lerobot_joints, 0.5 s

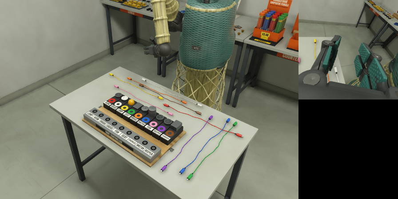R joints 149 4 19 131 -37 -91 -2, 403 -263 294, -60 -69 -40, -76 65 0, 42. Torso joints 693. Base. Camera 1792 375 1034, -72 -34 -60, -41 91 -1
{"j1.pos": 149.4, "j2.pos": 4.0, "j3.pos": 18.6, "j4.pos": 130.5, "j5.pos": -36.7, "j6.pos": -90.9, "j7.pos": -2.3, "grip.pos": 37, "t1.pos": 693.2, "forward.pos": 0.0, "left.pos": 0.0, "turn_left.pos": 0.0}

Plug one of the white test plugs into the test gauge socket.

{"j1.pos": 133.2, "j2.pos": -3.7, "j3.pos": 15.5, "j4.pos": 137.8, "j5.pos": -54.3, "j6.pos": -76.3, "j7.pos": 8.5, "grip.pos": 37, "t1.pos": 692.8, "forward.pos": 0.1, "left.pos": 0.0, "turn_left.pos": 0.0}
